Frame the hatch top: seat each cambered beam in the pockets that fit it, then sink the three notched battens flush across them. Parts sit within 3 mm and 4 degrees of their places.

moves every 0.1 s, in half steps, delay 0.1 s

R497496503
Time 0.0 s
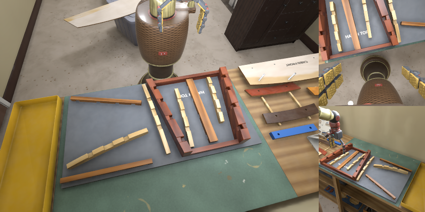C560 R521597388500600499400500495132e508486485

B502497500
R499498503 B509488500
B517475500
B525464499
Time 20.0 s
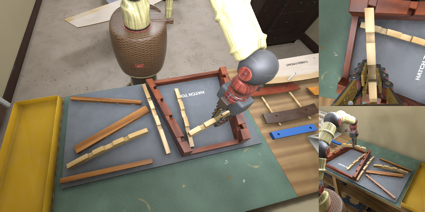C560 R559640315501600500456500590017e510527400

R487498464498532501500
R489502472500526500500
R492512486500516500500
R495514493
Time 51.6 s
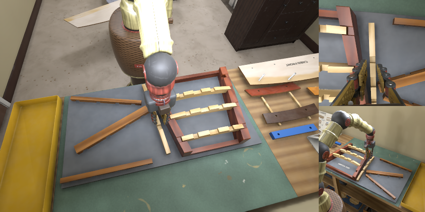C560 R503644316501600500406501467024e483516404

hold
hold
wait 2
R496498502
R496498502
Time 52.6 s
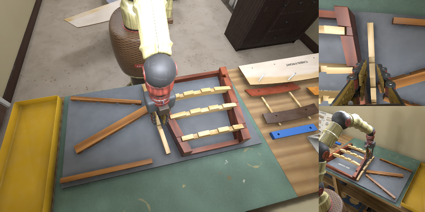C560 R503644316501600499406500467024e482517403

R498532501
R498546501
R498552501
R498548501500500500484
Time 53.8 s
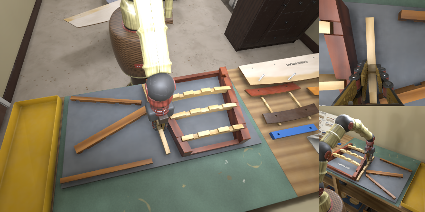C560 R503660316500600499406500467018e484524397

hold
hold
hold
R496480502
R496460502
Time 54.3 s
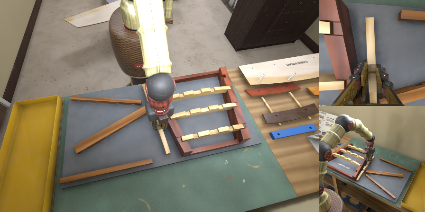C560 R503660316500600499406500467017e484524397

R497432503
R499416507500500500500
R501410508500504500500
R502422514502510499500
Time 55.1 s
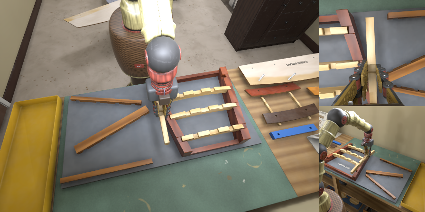C560 R505636322500600498401500484017e482511410

R514496544502538499500
R514498544502538499500
R515498546502536499500
R515496546502536499500
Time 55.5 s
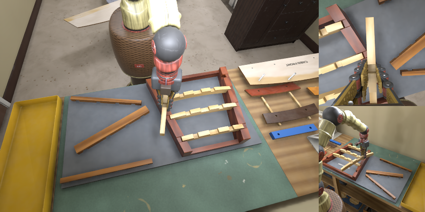C560 R509637332500600498401501515017e484507417

R515496546502538499500
R516496545502538499500
R515496546502538499500
R514496544502536499500
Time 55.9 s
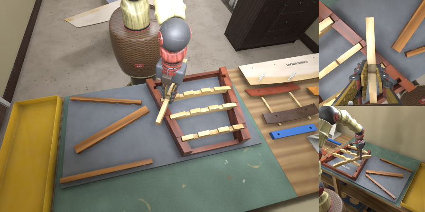C560 R513637341500600499410501543017e485504423

R514496544502536499500
R514496544500538500500
R515496546500538500500
R516496545502538499500
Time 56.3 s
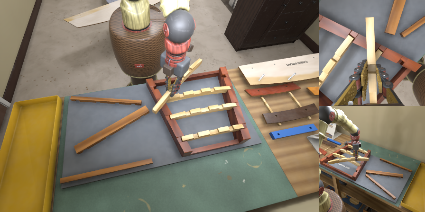C560 R516637349500600498423501563017e485502427

R515498546502538499500
R514498544502536499500
R514496544501536497500
R516496545501538497500
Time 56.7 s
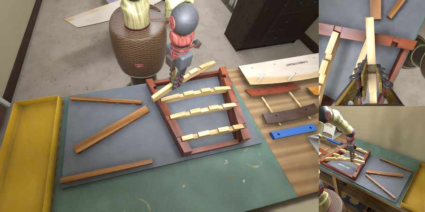C560 R519637359500600499443501582017e486500433

R516496545500538500500
R514498544502536499500
R513510538501532497500
R508524531502526499500
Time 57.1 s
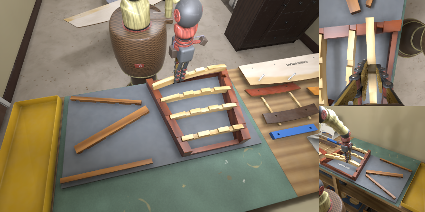C560 R523637368500600499468501595017e486498438

R506528519500514500500
R501522508499506498500
hold
R497500503
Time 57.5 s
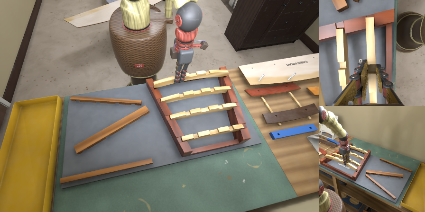C560 R524643371500600499478501598017e488499437

hold
hold
hold
R498500501
R498504501502500499500
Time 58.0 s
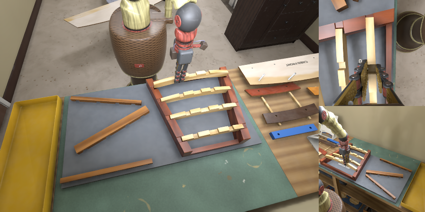C560 R524643371500600499478501597017e488499437

R498506501
R498506501
R499506503
R499506503
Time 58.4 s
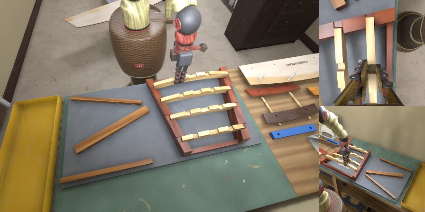C560 R524645371500600500478500597017e489500436

R499506503
R496508502
R496508502
R498506501
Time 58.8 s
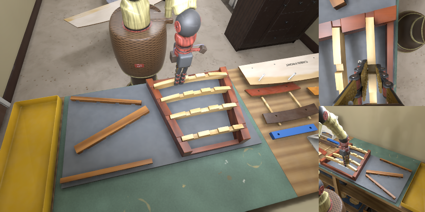C560 R524648371500600500478500597017e489501434

R498506501
R499506503
R499506503
R499506503
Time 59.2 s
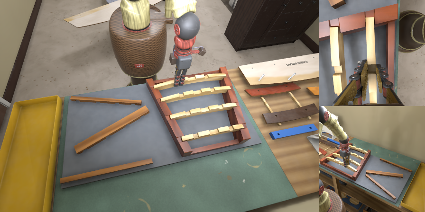C560 R524650371500600500478500597017e490502433

R496502502
hold
hold
R498496501
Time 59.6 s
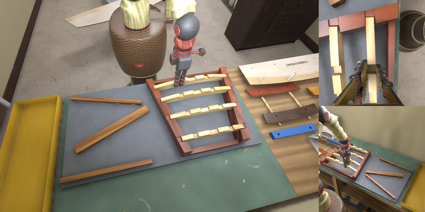C560 R525651371501600500478501597017e490502432

hold
hold
hold
R499496503
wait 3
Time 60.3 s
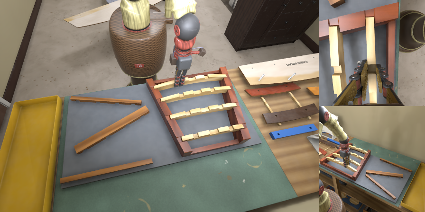C560 R525650371501600500478500597017e490502433

R496496502500500500518
hold
hold
hold
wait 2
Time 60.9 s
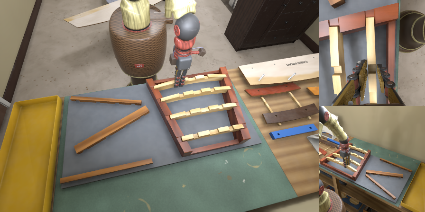C560 R524650371501600500478500597027e490502433

hold
hold
R499494503
R497484503
R497472503
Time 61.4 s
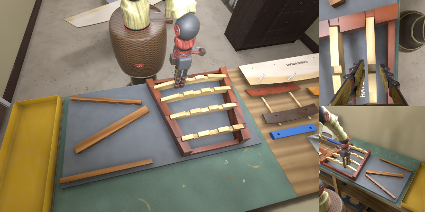C560 R525650371500600500478500597036e490502433

R496454502
R492448501500502500500
R473462498
R452482494500504500503
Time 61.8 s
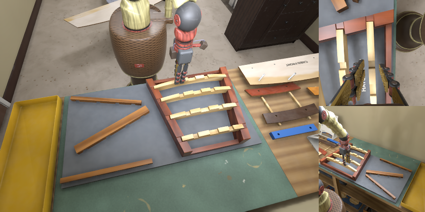C560 R523641371501600499478501598036e487499437

R425494485500508500500
R405496480500510500500
R397496480500510500500
R395498482498510501500
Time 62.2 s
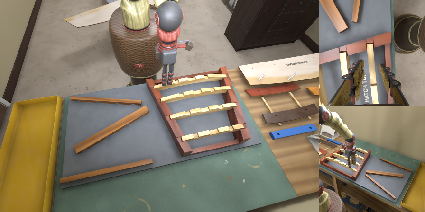C560 R507640367501600500484501599039e481497438

R395498482499510503500
R395498481499508503500
R394496479499508503500
R395498481501510502500
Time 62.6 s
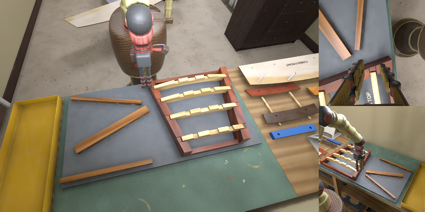C560 R482640362501600499492501600039e471497437

R395498481501510502500
R394498479499510503500
R394498479499510503500
R395498481499510503500
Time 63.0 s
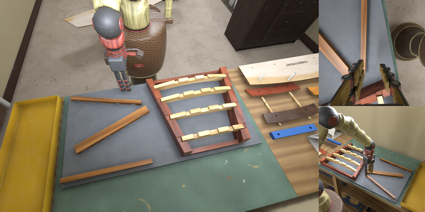C560 R460640357501600499499501600039e464498434

R399508481499510503500
R408518482499508503500
R432522487501506502500
R458520491
